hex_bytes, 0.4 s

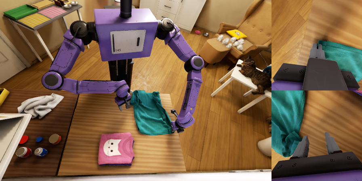R -8 779 386, 10 99 -9, -81 3 -59, 48. L 351 847 257, 1 100 0, -98 1 -18, 3. Base. Camera 883, 8 82 56, 100 -10 0

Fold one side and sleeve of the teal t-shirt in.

8008008008008008007C987594073690981D8BEFC9800800800
